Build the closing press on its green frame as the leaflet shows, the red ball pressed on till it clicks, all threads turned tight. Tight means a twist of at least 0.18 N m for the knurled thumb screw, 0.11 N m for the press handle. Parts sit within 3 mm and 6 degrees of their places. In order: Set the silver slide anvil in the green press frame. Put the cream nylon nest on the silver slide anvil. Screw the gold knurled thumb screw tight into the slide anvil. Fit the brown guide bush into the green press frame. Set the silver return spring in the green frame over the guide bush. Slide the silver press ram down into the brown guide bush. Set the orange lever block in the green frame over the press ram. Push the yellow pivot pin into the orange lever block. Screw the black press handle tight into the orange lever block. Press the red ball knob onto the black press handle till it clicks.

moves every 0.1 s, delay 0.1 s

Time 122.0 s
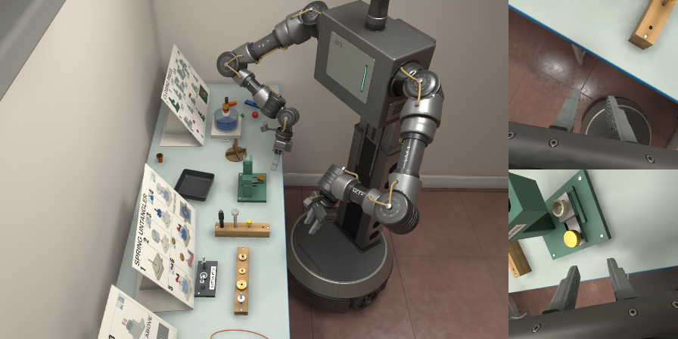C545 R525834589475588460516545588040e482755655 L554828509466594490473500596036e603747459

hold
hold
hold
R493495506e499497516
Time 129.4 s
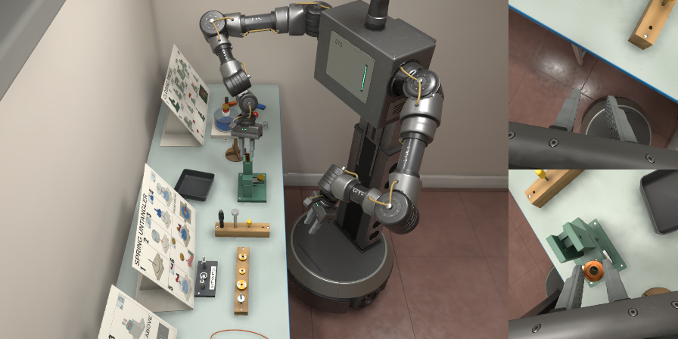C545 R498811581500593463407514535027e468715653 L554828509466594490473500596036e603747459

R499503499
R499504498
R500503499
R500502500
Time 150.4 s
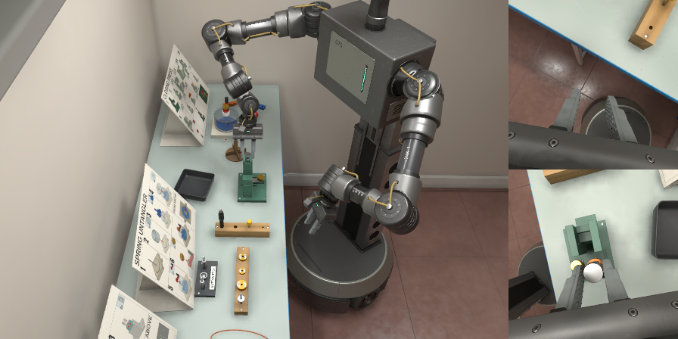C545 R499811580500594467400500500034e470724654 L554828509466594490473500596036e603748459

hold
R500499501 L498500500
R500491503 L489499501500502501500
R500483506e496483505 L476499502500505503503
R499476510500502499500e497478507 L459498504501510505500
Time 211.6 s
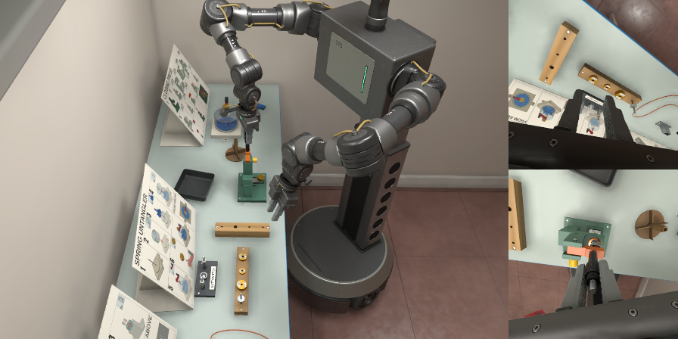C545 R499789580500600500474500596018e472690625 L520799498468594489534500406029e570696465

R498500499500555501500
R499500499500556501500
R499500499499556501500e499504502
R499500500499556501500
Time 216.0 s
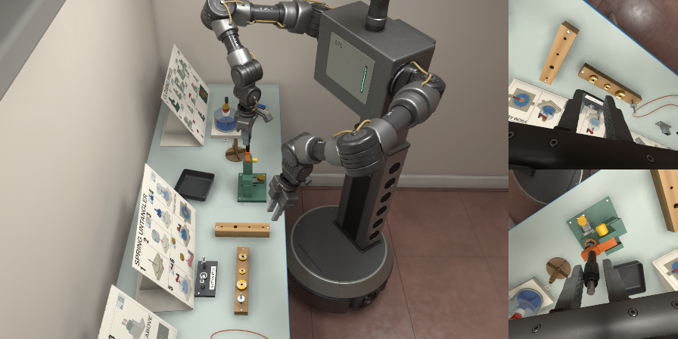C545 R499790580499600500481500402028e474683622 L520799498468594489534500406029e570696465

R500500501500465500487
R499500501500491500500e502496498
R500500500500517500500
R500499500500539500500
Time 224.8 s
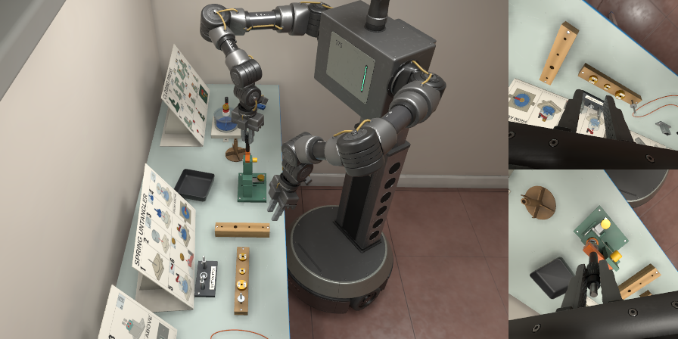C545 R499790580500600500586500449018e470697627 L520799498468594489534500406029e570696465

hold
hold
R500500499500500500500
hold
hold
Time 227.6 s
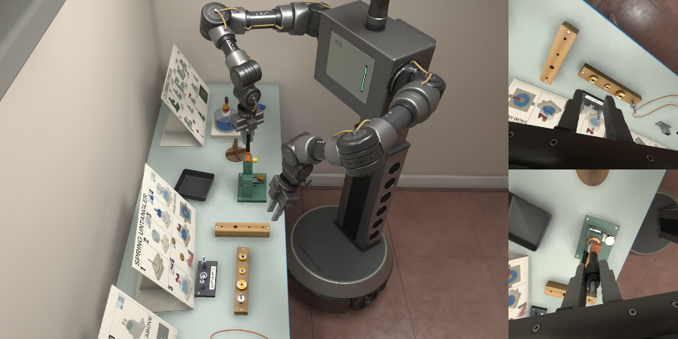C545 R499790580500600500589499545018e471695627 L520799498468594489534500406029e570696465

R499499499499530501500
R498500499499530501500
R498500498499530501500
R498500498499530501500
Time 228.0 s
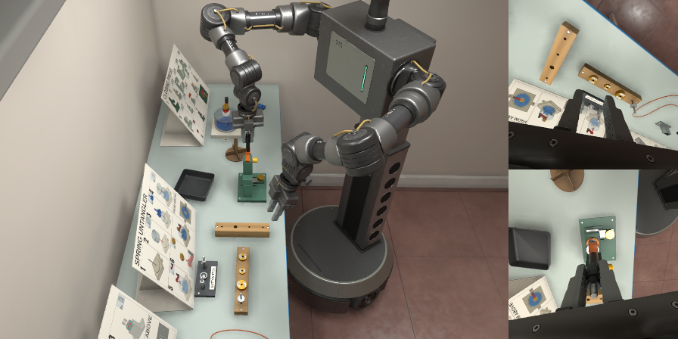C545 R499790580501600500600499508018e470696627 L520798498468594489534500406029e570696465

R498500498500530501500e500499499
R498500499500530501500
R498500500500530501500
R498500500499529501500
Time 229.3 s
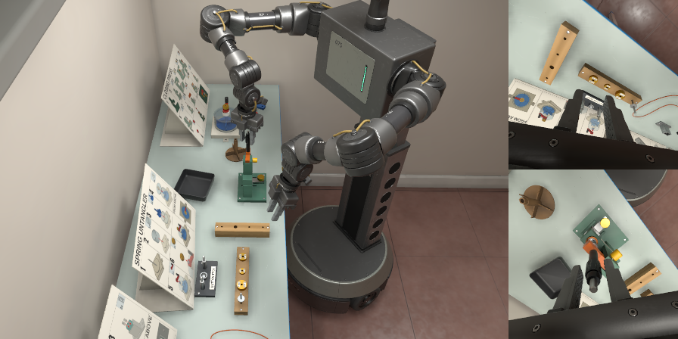C545 R499790580500600500586500449031e470697628 L520799498468594489534500406029e570696465

R500485501e503477499
R500477500e503470501
R501473500e503472503
R501474500e504477502
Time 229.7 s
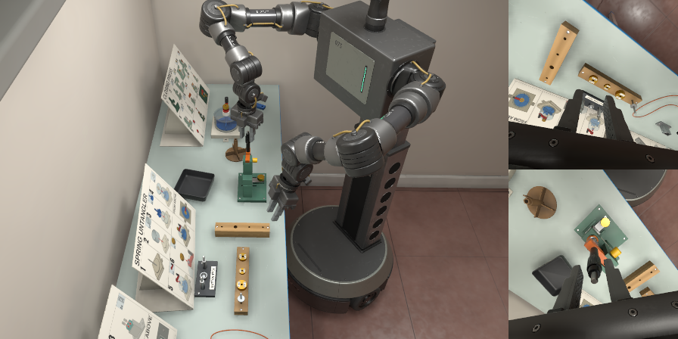C545 R498785580500600500586500449031e471690628 L520799498468594489534500406029e570696465

R500476501500499500500e503480505
R499482502501492501500e503485502
R500491506502481501500
R501500510502472501503
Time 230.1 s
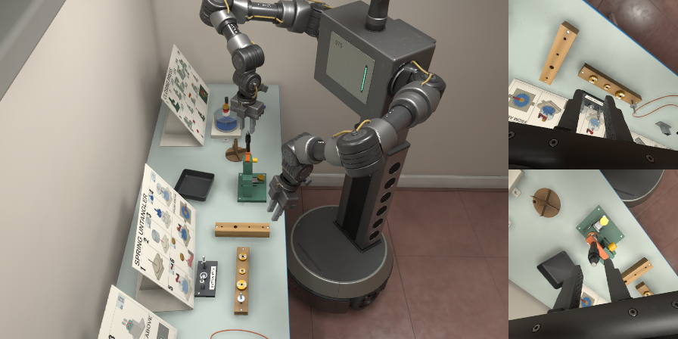C545 R498776580500600500588500452031e472682629 L520799498468594489534500406029e570696465

R501506514502469501500
R500511518503468501505
R499514521503467500500
R499516523503467500500e497508508
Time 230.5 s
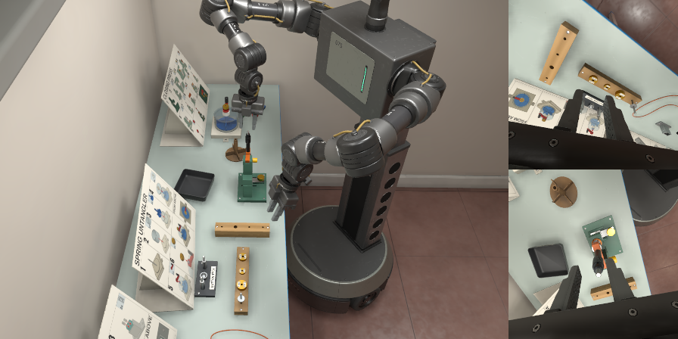C545 R499777585497600503600503491036e472683630 L520799498468594489534500406029e570696465

R500517523503467500500
R500518524504467500503
R499519524504467500500
R498520525504467499500
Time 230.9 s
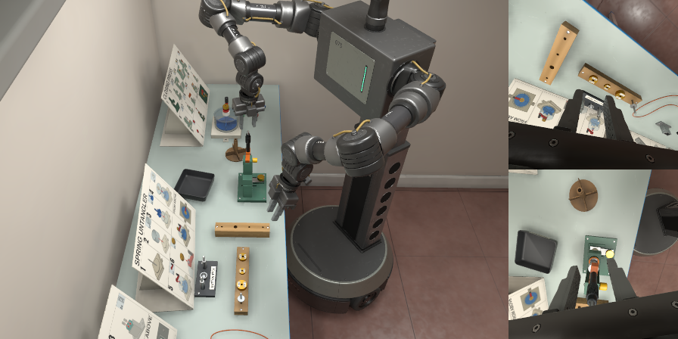C545 R499784595496600506593502536039e470687634 L520799498468594489534500406029e570696465

R499521525504467499500
R499521526504467499504e497514509
R499521525504467499500e497515510
R499521525505467498500
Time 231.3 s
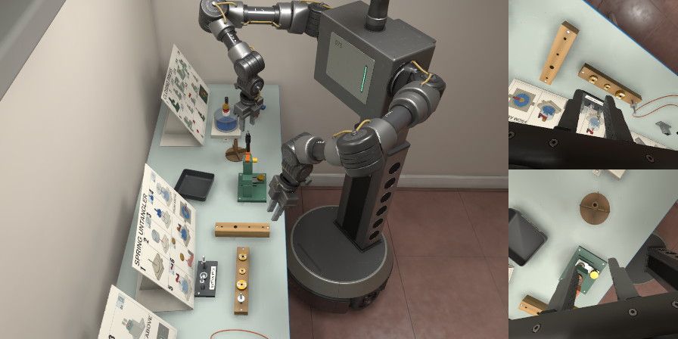C545 R498793605494599509567498574043e469693638 L520799498468594489534500406029e570696465

R499521526505467498500
R499520527505467498503
R499520527505467498500
R500520526505467497500
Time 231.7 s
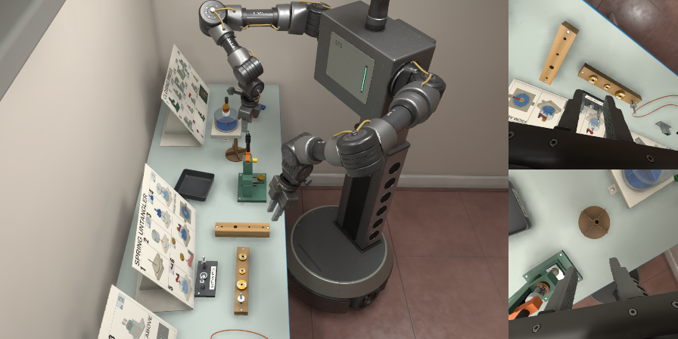C545 R497801615491599512528491596046e468701643 L520799498468594489534500406029e570696465

R500520526506467497500e499518514
R501519527506467497503e499515514
R501519529506467497500
R502518529506467496500
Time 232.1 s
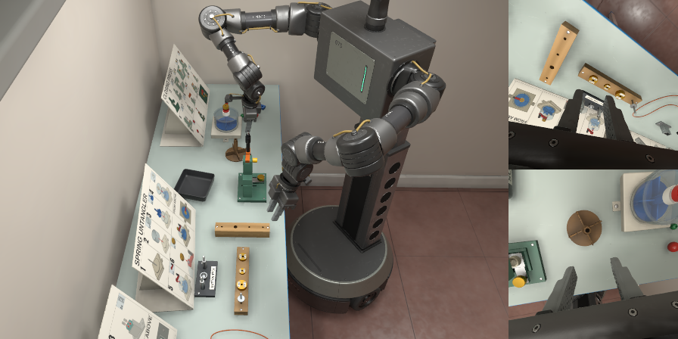C545 R497809625489598515482483597049e468708649 L520799498468594489534500406029e570696465

R502517530506468496500
R502516530506468496504
R503515531506468496500
R504515532506468496500
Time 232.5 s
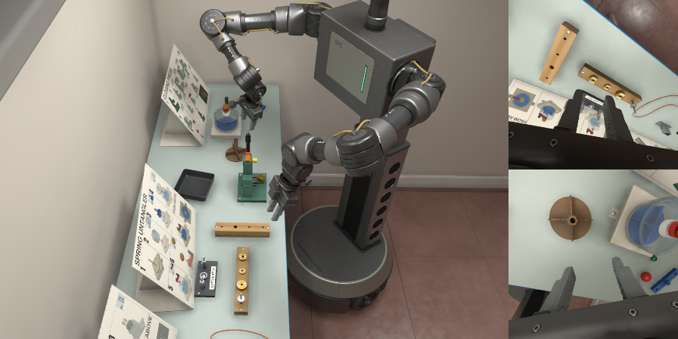C545 R498816637487598518441478578053e468715658 L520799498468594489534500406029e570696465

R505514533507468495500e505512524
R506513534507467495503e507512526
R507512535507467495500e511516535
R508511537507468494500e515516541
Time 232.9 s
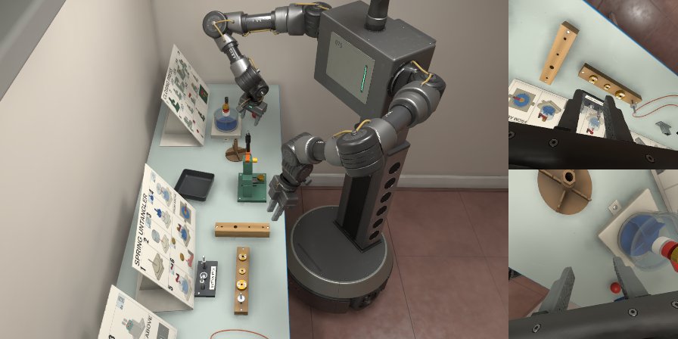C545 R500822651485597521412477542056e471721668 L520799498468594489534500406029e570696465

R509511539508469494500e515513542
R509510539508469494503e519512544
R511510540508468494500e525512551
R511510541508468493500e531508556
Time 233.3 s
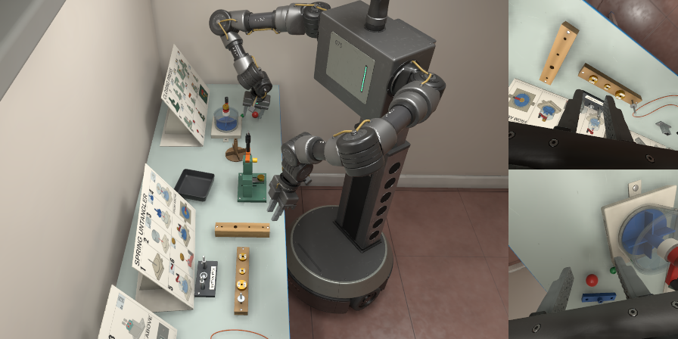C545 R503826666483596524402483498059e477726685 L520799498468594489534500406029e570696465

R511511542508468493500e535502557
R508513538508470493503
R505516530507474494500
R502514519505481496500
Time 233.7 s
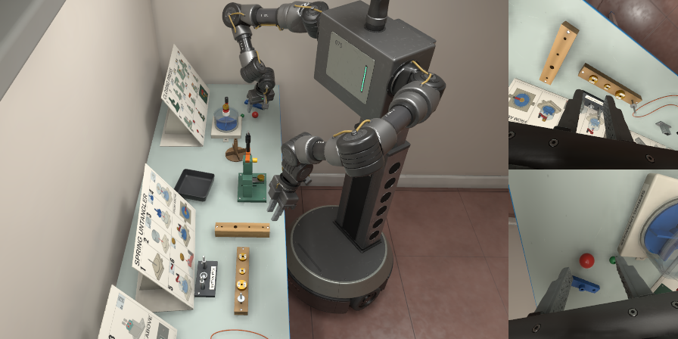C545 R508831682481594527410494456062e489728705 L520798498468594489534500406029e570696465

R501507508
R500502501500497499500
R500500499
hold
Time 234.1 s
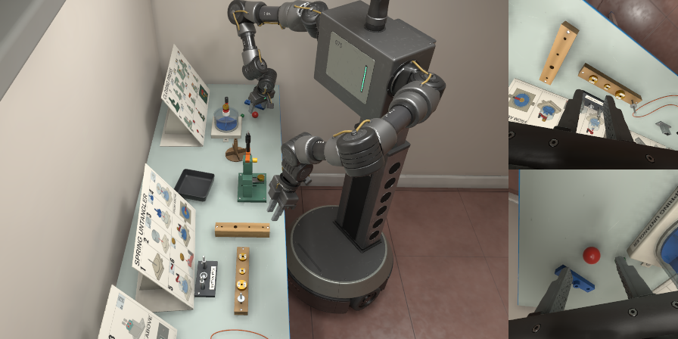C545 R508835687480594528419500442062e493728710 L520799498468594489534500406029e570696465

hold
hold
hold
hold
R501500499
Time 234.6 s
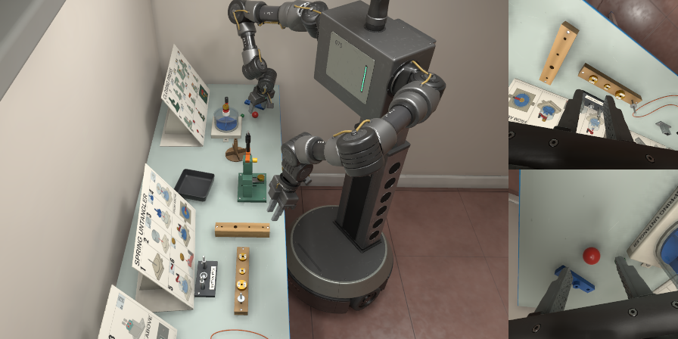C545 R508835687480594528419500442062e493728710 L520799498468594489534500406029e570696465

hold
hold
hold
R499507503500500500487
R498515506500500500484
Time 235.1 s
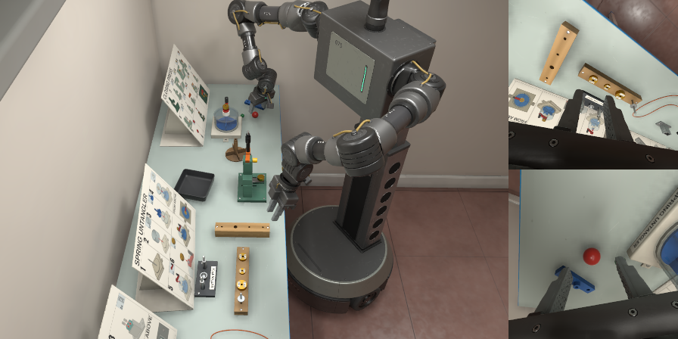C545 R508835686480594528419500442062e493728710 L520799498468594489534500406029e570696465

R497521508
R497521507
R496520506
R496517505
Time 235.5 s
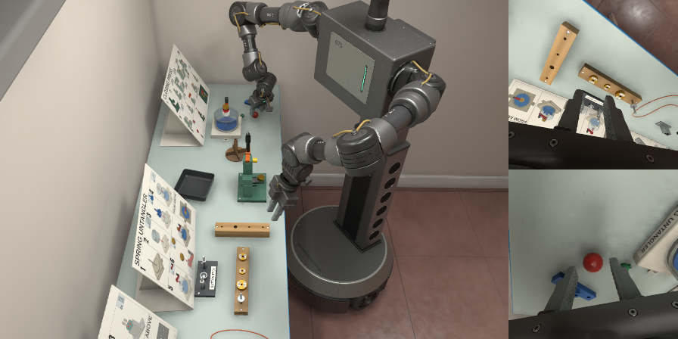C545 R507842689480594528419500442046e495730711 L520799498468594489534500406029e570696465

R498511503
hold
hold
R500500500500500500460
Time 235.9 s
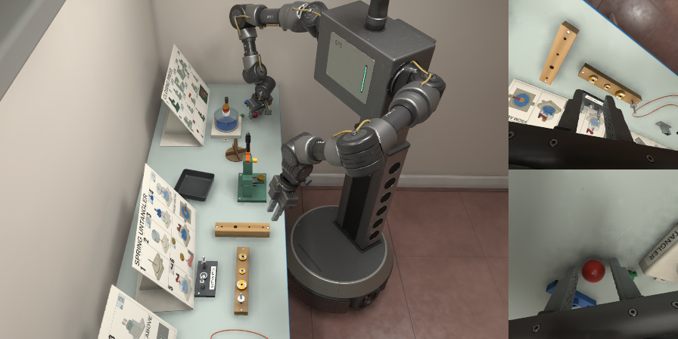C545 R506847691480594528419500442046e495732710 L520799498468594489534500406029e570696465

R500500500500500500460
R500500500500500500460
R500499499500500500470
hold
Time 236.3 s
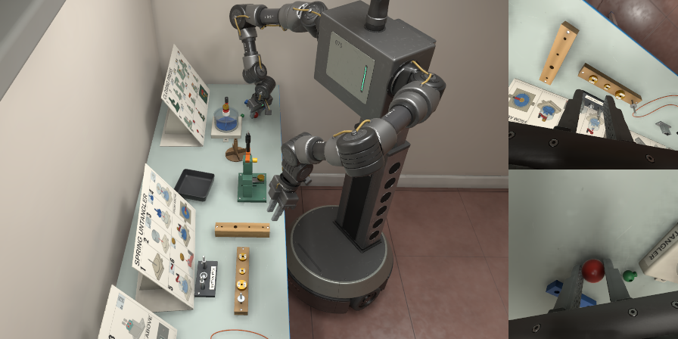C545 R506847691480594528419500442030e495732710 L520799498468594489534500406029e570696465

hold
R500500500
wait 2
R500491500
R500482499
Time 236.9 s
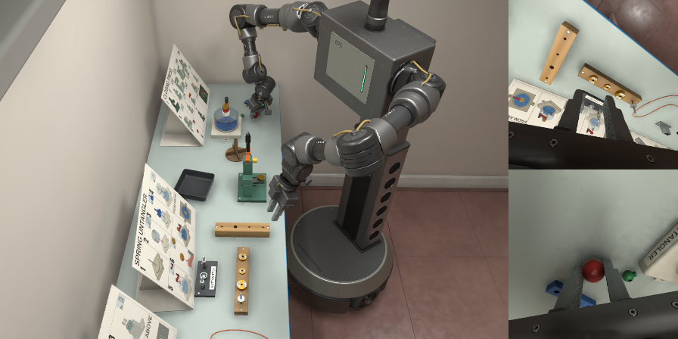C545 R506847690480594528419500442029e495732710 L520799498468594489534500406029e570696465

R499477491500499500500
R498480479500498500500
R493483461500497500500
R488485446501497500500e462519440
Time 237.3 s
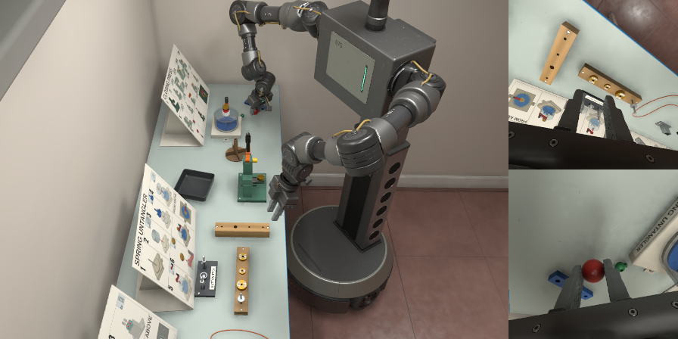C545 R506839687480594527420500441029e494729711 L520798498468594489534500406029e570696465

R483485438501497500500e458517423
R480483436501497500500e460506415
R480478437501497500500e464490414
R479474439501497501500e469477415
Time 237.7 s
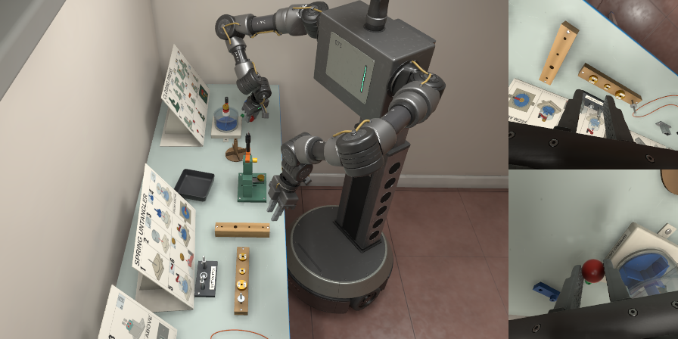C545 R500833664479594526422500437029e480734685 L519799498468594489534500406029e570696465

R480469443501497501500e475464423
R481465444500496500500e484456430
R483460446500496500500e489450440
R486457449500497500500e496448447
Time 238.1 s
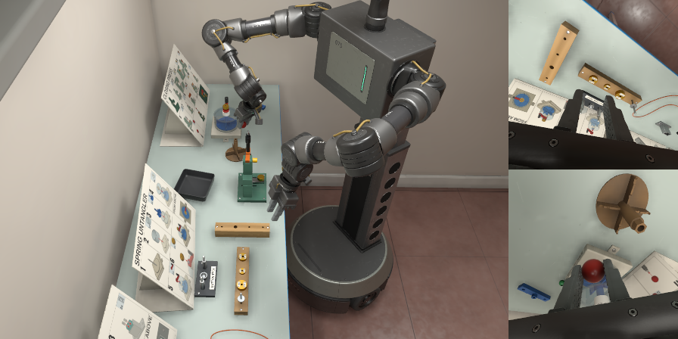C545 R492821640477594525425499433029e469721654 L520799498468594489534500406029e570696465

R490453451500497500500e501443451 Le500500500
R494451453500496499500e506446458
R498451454500496499500e511443461
R501449454500497500500e516442462
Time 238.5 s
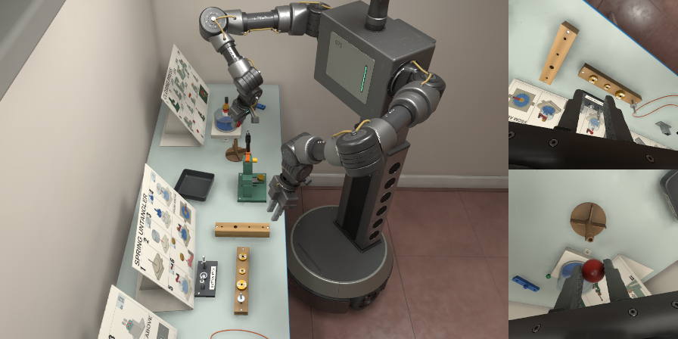C545 R487803621476594524429500430029e469700634 L520799498468594489534500406029e570696465

R506449455500497500500e520446464
R511451454500497500500e522452468
R514453453500497500500e529449465
R517457452e533454464
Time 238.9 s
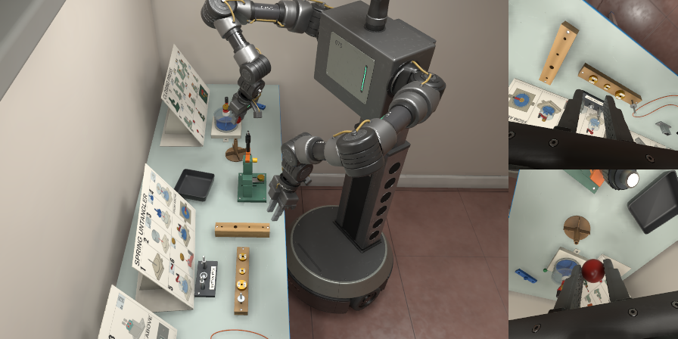C545 R489783603475594523432500427029e476678620 L520799498468594489534500406029e570696465

R521467452500498500500e531468465
R522481457500497500500e525486467
R515500471e515502474
R506514487e504511484
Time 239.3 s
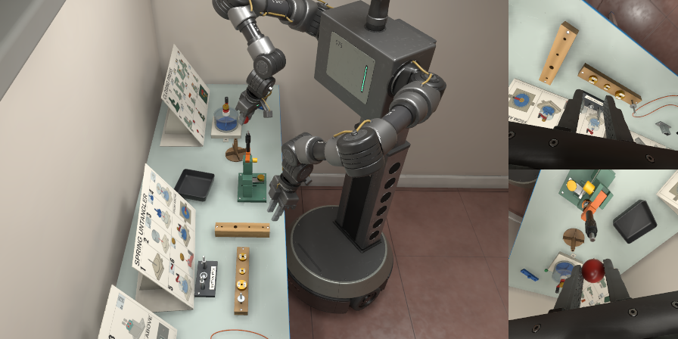C545 R497769584474594522435500424029e488664606 L520799498468594489534500406029e570696465

R501515497
R499507500
hold
hold
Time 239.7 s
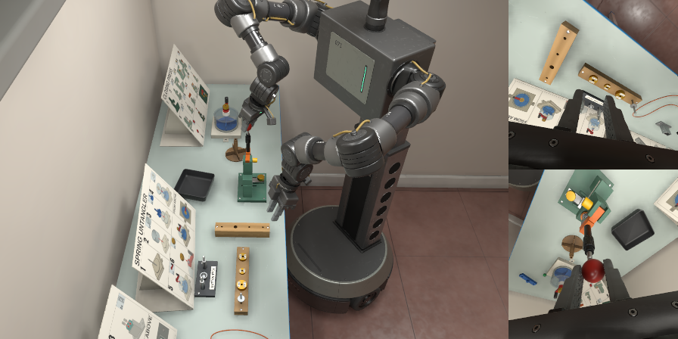C545 R498774580474594522435500424029e489668601 L519799498468594489534500406029e570696465

hold
R500500500
R501502501
R502503502
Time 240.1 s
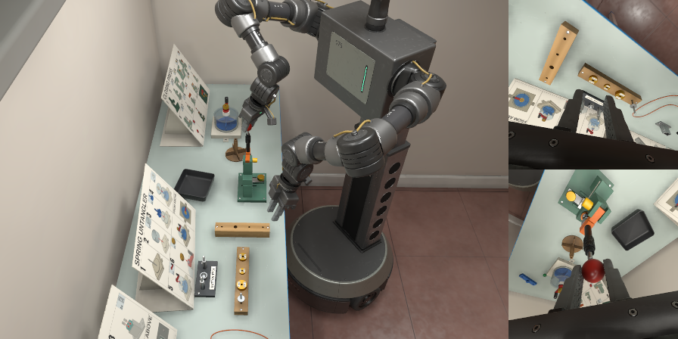C545 R499773580474594522435500424029e489668601 L520799498468594489534500406029e570696465

R503503501
R503503500
R502504500
R500505500
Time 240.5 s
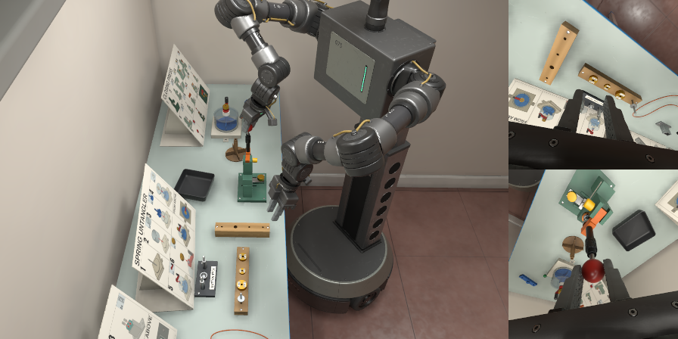C545 R500775580474594522435500424029e489669600 L520799498468594489534500406029e570696465

R500505500
R500506500
R500507500
R500500499500500500500
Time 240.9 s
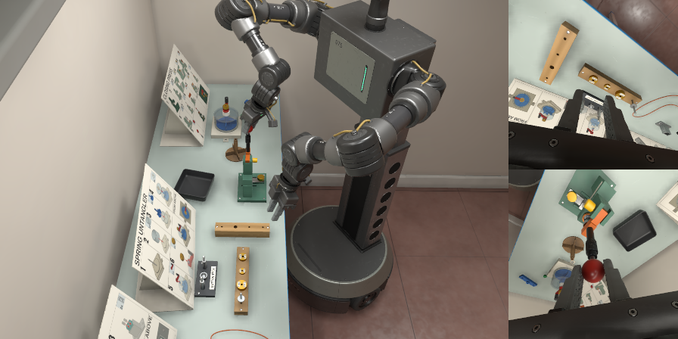C545 R500776581473594522435500424029e489670599 L520798498468594489534500406029e570696465

R499499499500500499500
hold
hold
hold
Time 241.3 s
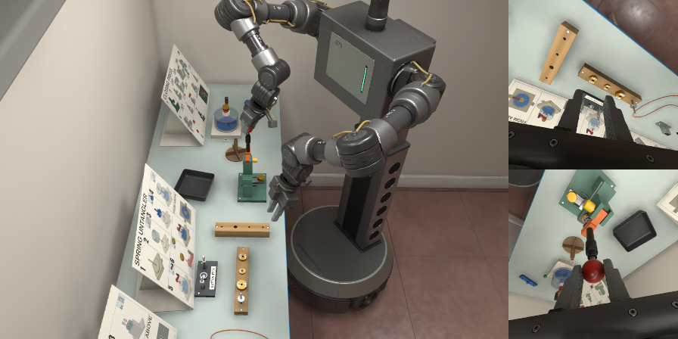C545 R499776580474594522435500424029e489670600 L520799498468594489534500406029e570696465

hold
hold
R500501499
R500503499
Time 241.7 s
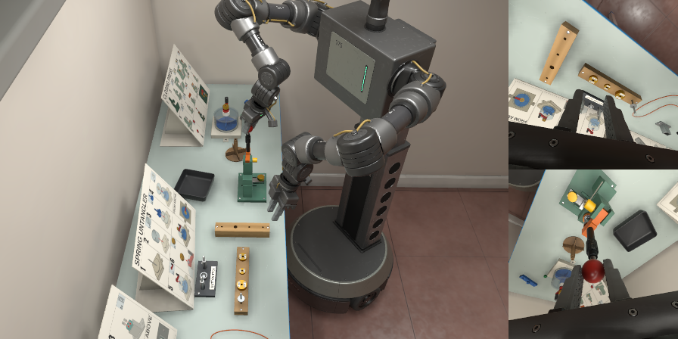C545 R500776581474594522435500424029e489670600 L520798498468594489534500406029e570696465

R500504500
R501505501
R501505500
R500506500
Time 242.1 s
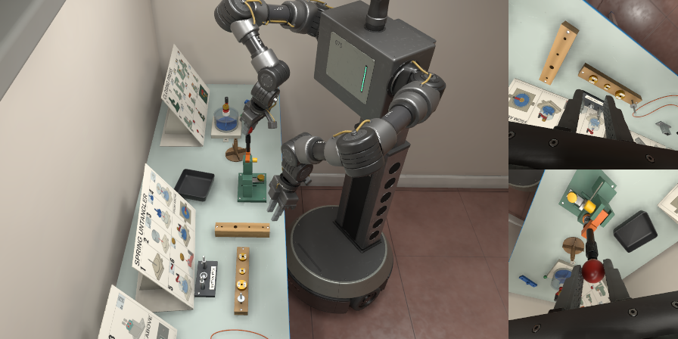C545 R500777580474594523435500424029e489671599 L520799498468594489534500406029e570696465

hold
hold
hold
hold
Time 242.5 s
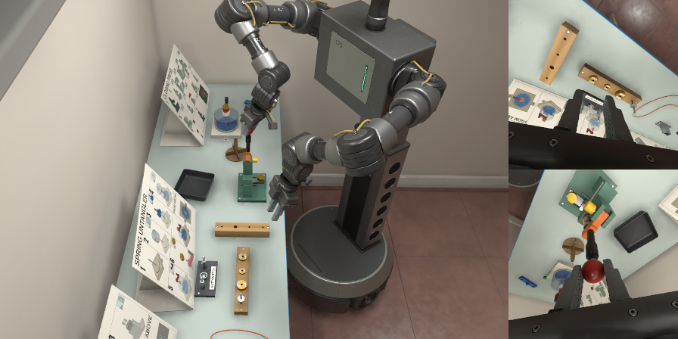C545 R500778581474594522435500424029e489672599 L520799498468594489534500406029e570696465

R500505500
R500508500
R500510499
R499509499
R499511499
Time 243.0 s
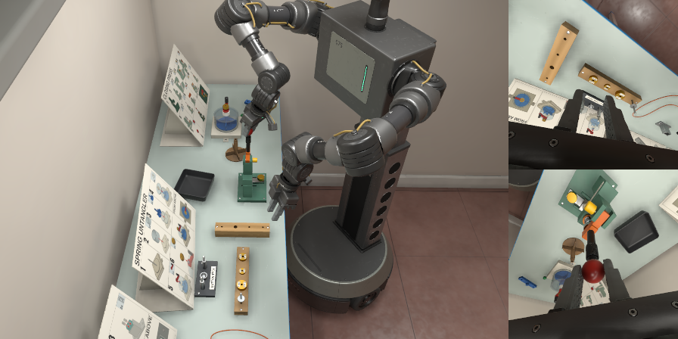C545 R500779581473594523435500424030e489673598 L520798498468594489534500406029e570696465

R499513498499499499500
R499512497
hold
R499504497
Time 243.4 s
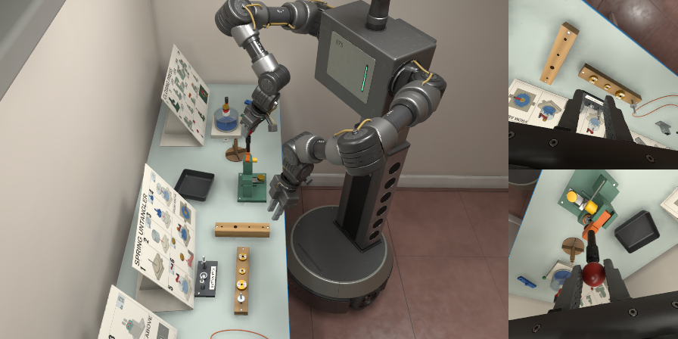C545 R499781581473593523435500424030e488675597 L520798499467594488534500406029e570696465

R500499498
R500495498
R500492499
R500492500
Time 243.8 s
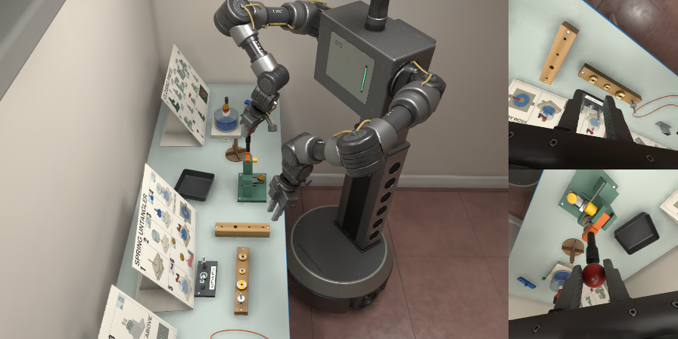C545 R499781580474594522436500423029e488674598 L520799498468594489534500406029e570697465

R500493501
hold
hold
hold
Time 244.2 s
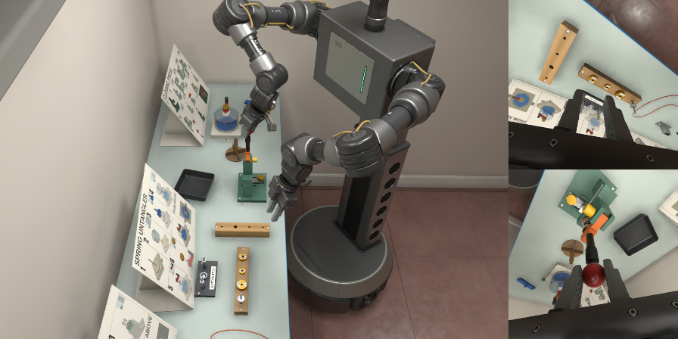C545 R499780580475594522436500423029e488674599 L519799498468594489534500406029e570696465

R501496502
R501499501500500501514
hold
hold
hold
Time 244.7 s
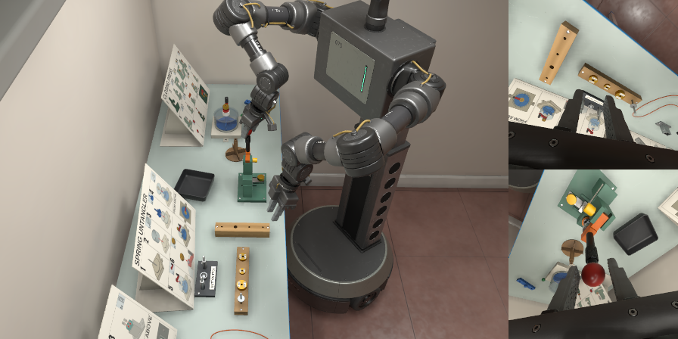C545 R499780580474594521436500423043e488674599 L520798498468594489534500406029e570696465

R500499500
R502492498
R505483497
R507477495
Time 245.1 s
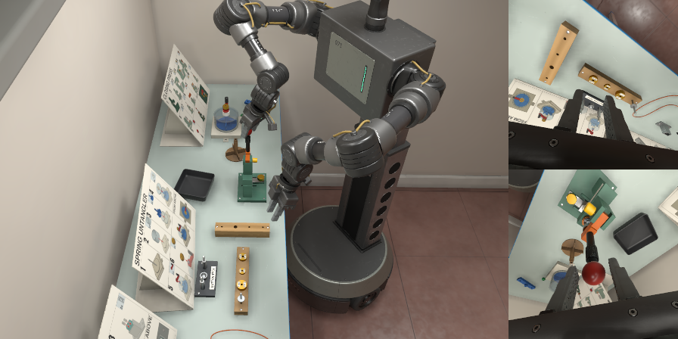C545 R499779580474594522436500423043e488673599 L519799498468594489534500406029e570696465

R507473495
R504465497
R501455499e517455514
R500444500e526444519
